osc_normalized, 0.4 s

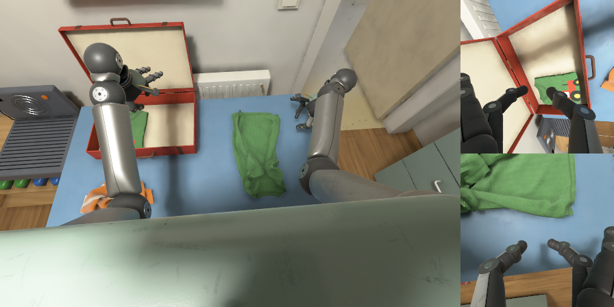R 589 -330 93, 4 32 -95, 100 -9 1, 34, tips 0 -26 145, 23 102 129, 0 25 147, -23 102 130. L 616 252 249, 33 0 -94, -85 43 -30, 30, tips 0 25 145, 23 -103 129, 0 -23 146, -23 -103 129. Base. Head -5 64. Camera 117 -6 804, 44 -4 -90, -8 -100 0

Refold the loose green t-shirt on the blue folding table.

[0.041, -0.030, -0.013, 0.030, -0.008, -0.014, 0.46, 0.000, 0.000, 0.000, 0.000, 0.000, 0.000, 0.000, 0.000, 0.000, 0.000, 0.000, 0.000, 0.000, -0.001, 0.000, 0.000, 0.000, 0.000, 0.52, 0.000, 0.000, 0.000, 0.000, 0.000, 0.000, 0.000, 0.000, 0.000, 0.000, 0.000, 0.000, 0.000, 0.000, 0.000, 0.000, 0.000]
